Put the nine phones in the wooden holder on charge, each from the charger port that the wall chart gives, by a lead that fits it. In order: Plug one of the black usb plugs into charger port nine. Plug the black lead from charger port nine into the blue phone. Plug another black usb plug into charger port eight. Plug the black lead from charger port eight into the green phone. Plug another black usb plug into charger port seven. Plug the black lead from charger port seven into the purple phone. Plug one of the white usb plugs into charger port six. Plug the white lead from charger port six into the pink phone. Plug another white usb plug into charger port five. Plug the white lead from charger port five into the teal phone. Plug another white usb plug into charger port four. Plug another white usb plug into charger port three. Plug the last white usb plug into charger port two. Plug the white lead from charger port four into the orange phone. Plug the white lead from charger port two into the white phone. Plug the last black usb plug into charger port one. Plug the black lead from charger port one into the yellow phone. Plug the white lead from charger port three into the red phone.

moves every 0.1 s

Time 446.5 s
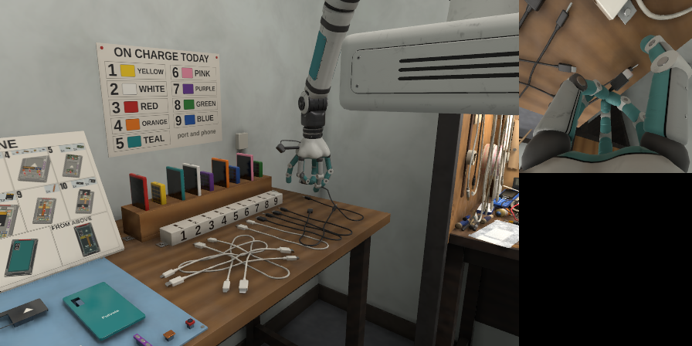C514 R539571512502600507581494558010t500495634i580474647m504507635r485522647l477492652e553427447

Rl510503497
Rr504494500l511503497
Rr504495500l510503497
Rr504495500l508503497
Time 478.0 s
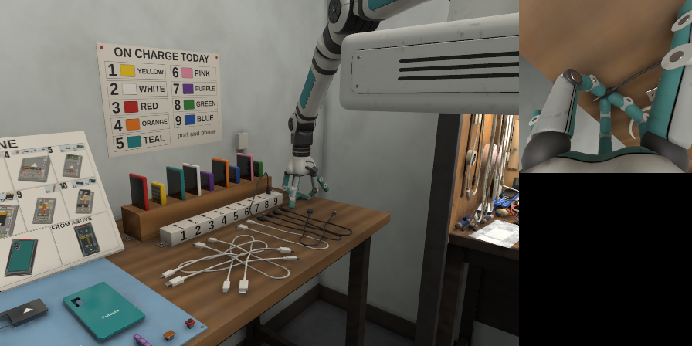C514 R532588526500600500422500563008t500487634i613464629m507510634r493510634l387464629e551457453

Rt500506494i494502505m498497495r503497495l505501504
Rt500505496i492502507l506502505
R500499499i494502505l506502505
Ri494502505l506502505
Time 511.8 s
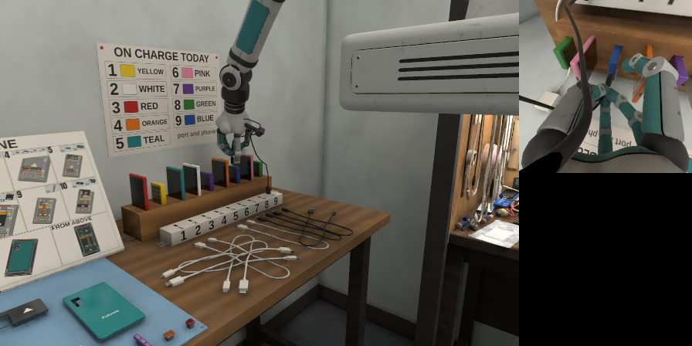C514 R477546516491590542401489502000t500495644i549484647m503506643r493509646l490498647e527418430

Ri492502501
Ri492502501
Ri491503500
Ri491503500
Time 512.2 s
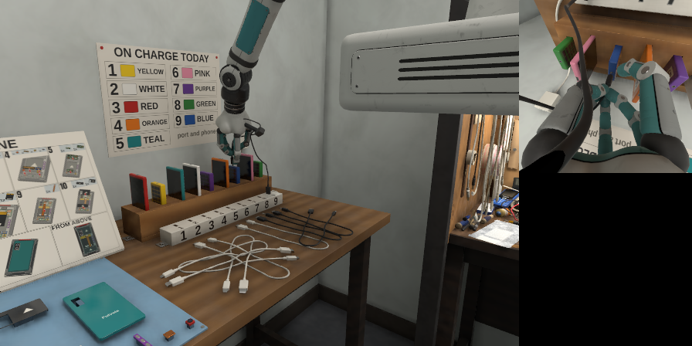C514 R477546516491590542401489502000t500495644i539487648m503506643r493509646l490498647e527418430

Ri490503499
Ri490503499
hold
hold
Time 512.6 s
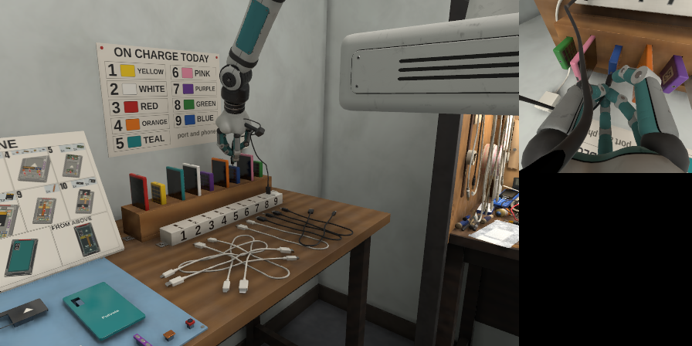C514 R477546516491590542401489502000t500495644i528491647m503506643r493509646l490498647e527418430

R502504499
R503505499
R504506497
R505506497
R505507500
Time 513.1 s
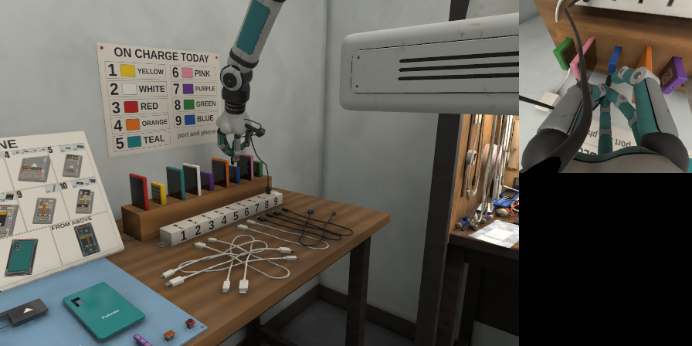C514 R477546516491590543401489502000t500495644i527491647m503506643r493509646l490498647e527418430

R503507504
R499508503
R497509500
R498510496
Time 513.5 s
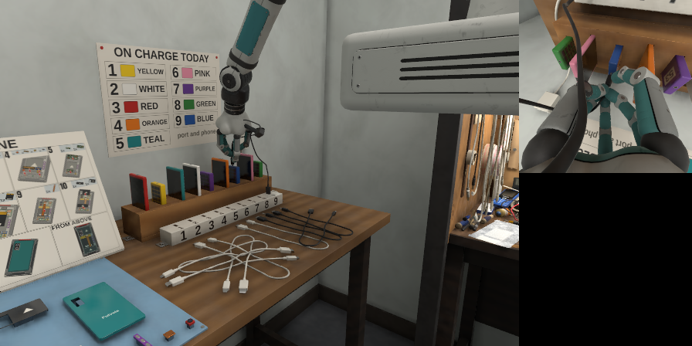C514 R477546517491590543401489502000t500495644i527491647m503506643r493509646l490498647e526420431

R501510494
R505511496
R507512498
R506513500
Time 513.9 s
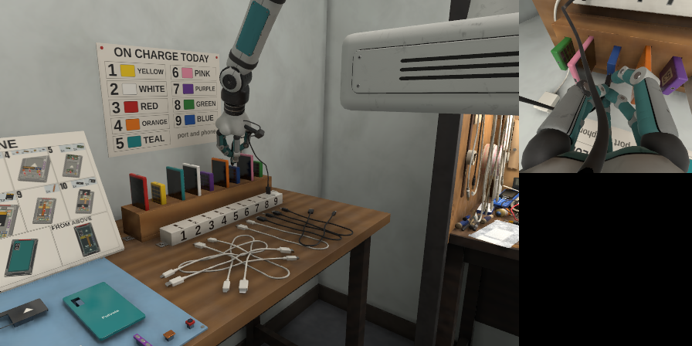C514 R477547516490590543401488502000t500495644i527491647m503506643r492509646l491498647e526419431

R503514501
R502513501
Rr509489492
R502507500
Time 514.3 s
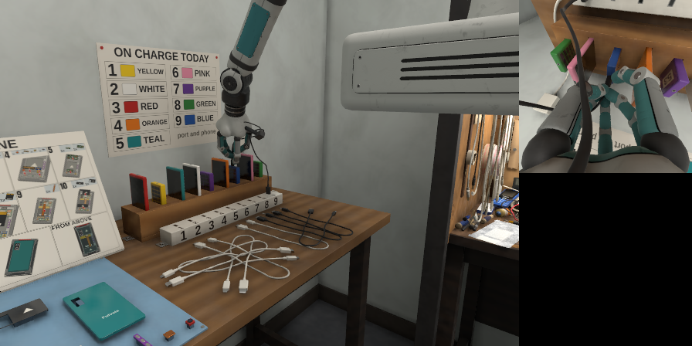C514 R477548516491590543401489502000t500495644i527491647m503506643r492509646l490498647e526420431

R502503500
R501500500
R501498500
hold
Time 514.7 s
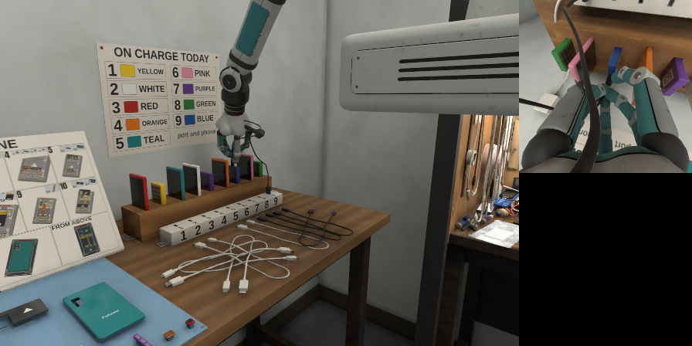C514 R477547516491590542401489502000t500495644i527491647m503506643r492509646l490498647e526419431

hold
R502500499
hold
Rt500499498m502501500r497505500l495497500
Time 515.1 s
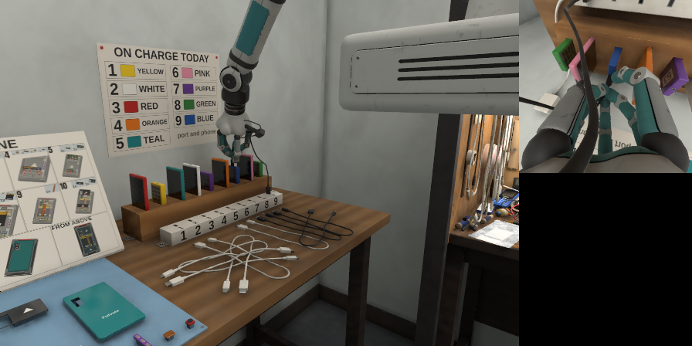C514 R477547516491590542401489502000t500495644i527491647m503506643r492509646l490498647e526419431

Rt500491499m504505500r497506500l494497501
Rr497506500
Rt500490500m504505501r496506501l494497500
Rt500487502m504505500l494498500
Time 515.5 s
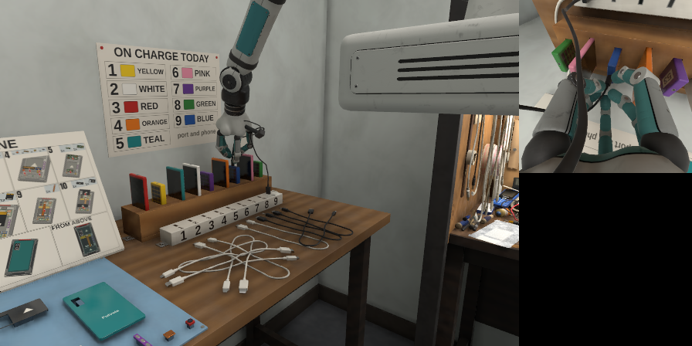C514 R477547516491590542401489502015t500485643i527491647m507510643r489516646l484495648e526419431

Rt500485503m504505501l494498500
Rt500484503m505506501r499502500l495498500
Rt500486502m505507502l497499499
Rm506507502
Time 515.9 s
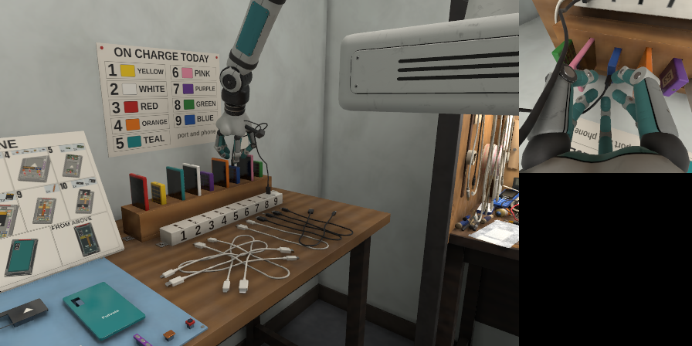C514 R477547516491590542401489502035t500467646i527491647m512517644r487518647l480493647e526419431

Rm506508502
Rm506508501
Rm506508501
hold
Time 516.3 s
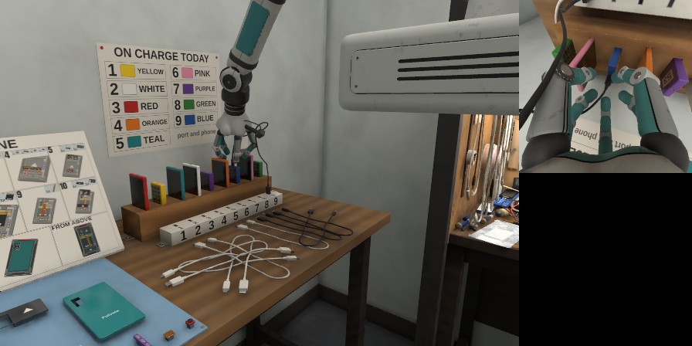C514 R477547516491590542401489502044t500464646i527491647m519526646r487518647l480493646e526419431

R501498499
R503494492m502503501
R505489485m502503501
R507481480m500501500
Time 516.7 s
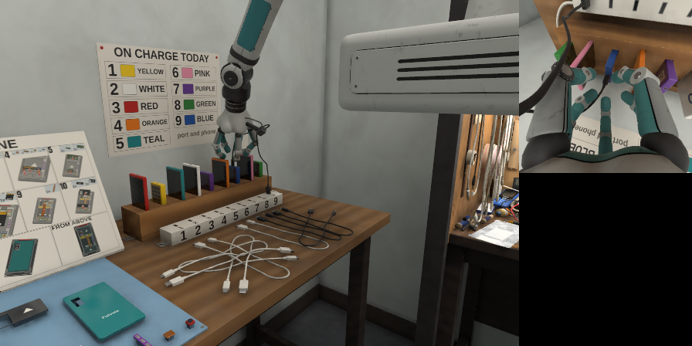C514 R478544512491590542401489502047t500464646i527491647m521529647r487518647l479493647e527415429

R508476478
R511476480495501497500m499499500
R513480483490501494500
R514483487487500495500
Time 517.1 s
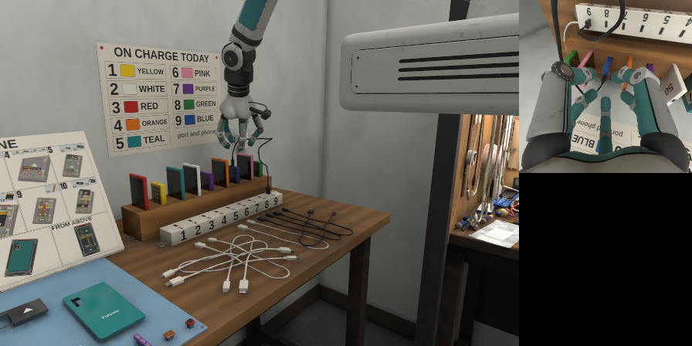C514 R482536504495593536400493504047t500464646i527491647m520529647r487518647l479493647e530406424

R514485489486500497500
R512488491487500499500
R509492493489500500500
R505495497494500501500
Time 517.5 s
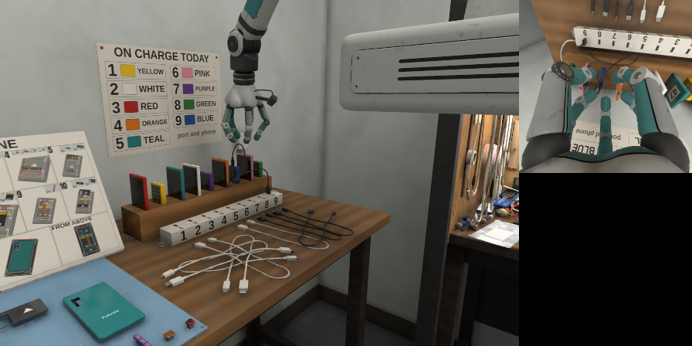C514 R487531500497598518400496505046t500464646i527491647m520528647r487518647l479493647e534404424

R502497499
hold
hold
hold
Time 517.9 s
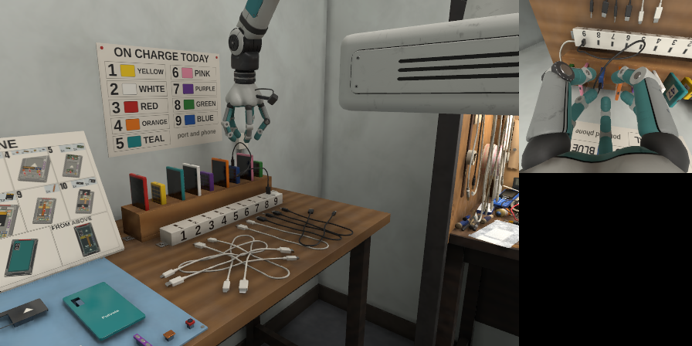C514 R487530500496598518400496504046t500464646i527491647m520528647r487518647l479493647e534403424

hold
hold
hold
hold
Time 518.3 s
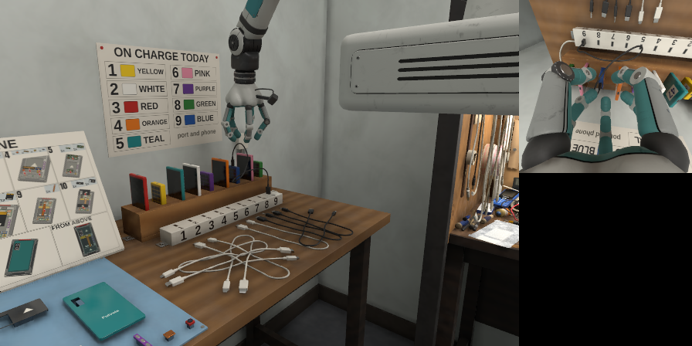C514 R487530500496598518400496504046t500464646i527491647m520528647r487518647l479493647e534403424

hold
hold
R518499489498492498500t500495500i513496504m504505500r501498497l488496504
R536499478495485496500t500496495i578475489m503504495r502496486l427476496
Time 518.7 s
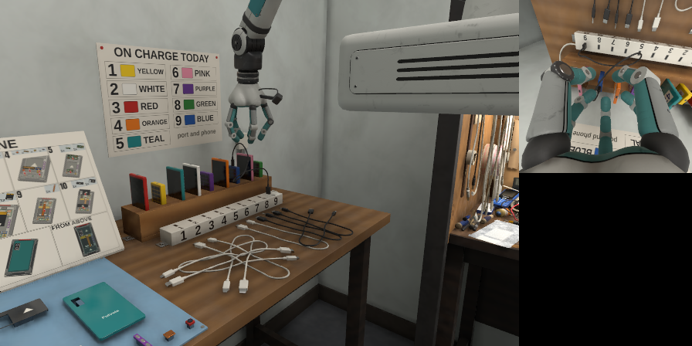C514 R492531496497599515400498497048t500462646i533489649m522530647r488517645l474491649e535402423

R549498471494480496500t500501492i584473482m501500491l410471482
R553500468494479496500t500507488i568478477m497496488
R554504467493479496500t500510490m495493490
R550511469492480497500t500510494m494492494
